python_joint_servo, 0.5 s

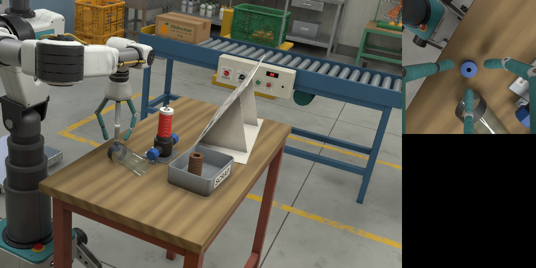R joints 104 19 -99 117 -85 81 -89, 343 45 38, 0 0 -100, 99 11 0, 55, tips 0 -34 199, 29 17 199, -30 17 200. Torso joints 292. Camera 1107 -1084 704, -35 84 -41, 89 43 12
arm.servo_j([1.823, 0.329, -1.736, 2.042, -1.482, 1.406, -1.557])
arm.gripper.move(0.055)
arm.move_thumb(0.000, -0.034, 0.199)
arm.move_index(0.029, 0.017, 0.199)
arm.move_middle(-0.030, 0.017, 0.200)
torso.move(0.292)

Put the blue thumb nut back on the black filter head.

arm.servo_j([1.804, 0.326, -1.752, 2.044, -1.508, 1.394, -1.549])
arm.move_thumb(0.000, -0.033, 0.199)
arm.move_index(0.030, 0.017, 0.199)
arm.move_middle(-0.030, 0.018, 0.200)
